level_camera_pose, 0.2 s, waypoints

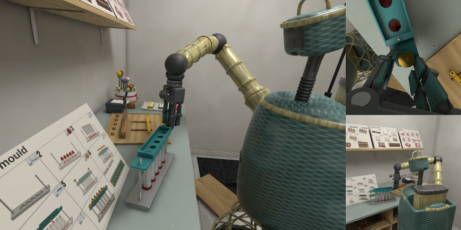R 17 297 733, -1 100 -1, -63 0 78, 35. Base. Camera 474, 3 35 94, 100 -8 0
R504574433499600499437500578035 B500500500

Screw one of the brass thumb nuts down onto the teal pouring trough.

R503574434499600500409499541035
